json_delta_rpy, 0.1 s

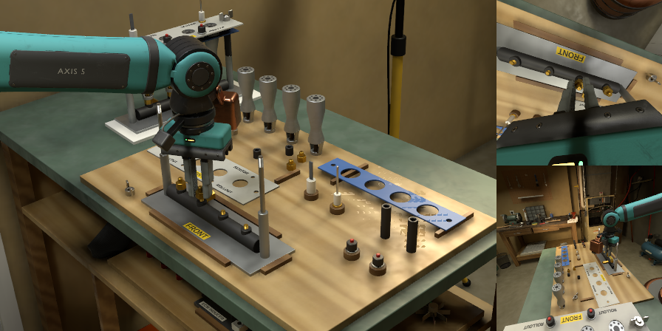R 629 -15 926, 0 0 -100, -71 70 0, 15. Camera 218 -1101 1608, 37 79 -48, 89 -44 -5

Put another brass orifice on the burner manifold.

{"arm": {"position": {"x": -0.5, "y": 0.5, "z": -0.4}, "grip": 0.09}}
